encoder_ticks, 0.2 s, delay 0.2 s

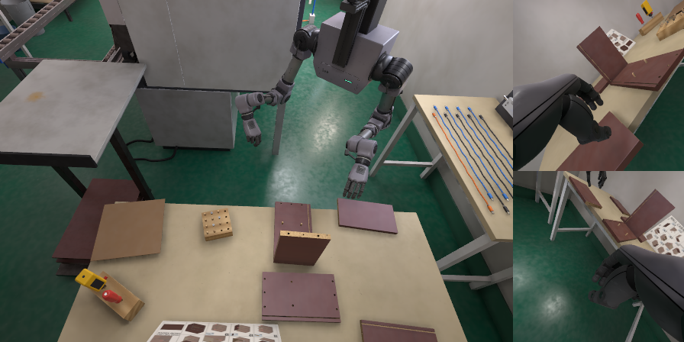R joints 2 12 119 47 -99 -50, 410 -218 839, 0 0 -100, 37 93 0, 17, tips 16 31 125, 22 62 125, 5 63 125, -11 40 66, -27 38 59. L joints -27 3 128 -20 -43 20, 389 324 867, 39 16 -91, -89 -18 -42, 42, tips 15 -18 124, 23 -75 125, 5 -75 125, -13 -76 122, -34 -76 109. Torso joints 445. Base. Camera 1175 399 1855, -48 -38 -79, -65 76 3
2071,2189,3403,2580,923,1480,17,16,31,125,22,62,125,5,63,125,-11,40,66,-27,38,59,1740,2078,3510,1820,1560,2280,42,15,-18,124,23,-75,125,5,-75,125,-13,-76,122,-34,-76,109,445,0,0,2048

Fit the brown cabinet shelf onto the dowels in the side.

2071,2187,3403,2578,923,1479,17,15,30,125,22,62,125,5,63,125,-11,40,66,-27,38,59,1626,2176,3358,1305,1769,2919,42,15,-18,125,23,-75,125,5,-75,125,-13,-75,121,-34,-75,109,445,0,0,2048
